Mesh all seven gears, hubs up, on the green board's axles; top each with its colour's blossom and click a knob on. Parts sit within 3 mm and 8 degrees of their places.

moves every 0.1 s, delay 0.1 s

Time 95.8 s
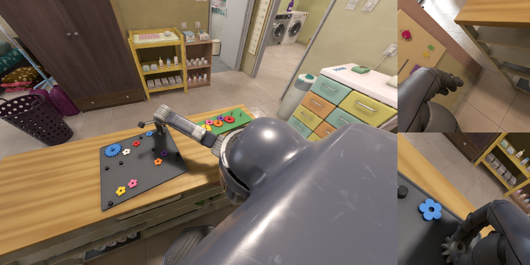C548 R442645380500600500450500587013t515533624i524559626m507562625r490540563l479539557e525612325 L375635196500600499598500482096t515512623i521394624m504394625r487393622l472396602e458634189 E450548

Rl500500498
Rt501508498r500500497l500500498
Rm500497499l500500498
Rt501509498r500501497l500501498
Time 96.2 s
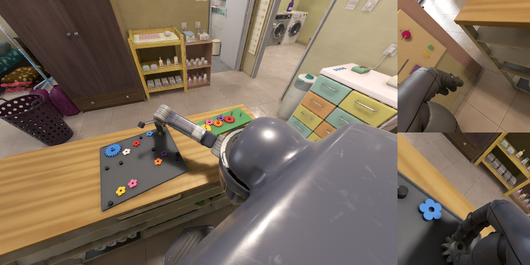C548 R442645380500600500450500587012t515533624i524559625m506561624r490540560l479540554e525612325 L375635196500600499598500482096t515512623i521394624m504394625r487393622l472396602e458634189 E450548

R501495499l500501498
R501489499t501509497i498494498
R501477500m500496499r500501499l500501499
R503463500t501510497e499485515
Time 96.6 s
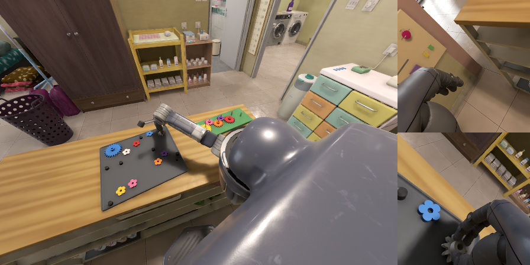C548 R442643380499600500450500587012t515533624i524559625m506561625r490541557l478541552e525612326 L375635196500600499598500482096t515512623i521394624m504394625r487393622l472396602e458634189 E450548

R513458504500501500500r499501499
R530467510500505499500r499501499
R543479515500509500500
R550491517500510500500t502511497m500496498r500501499
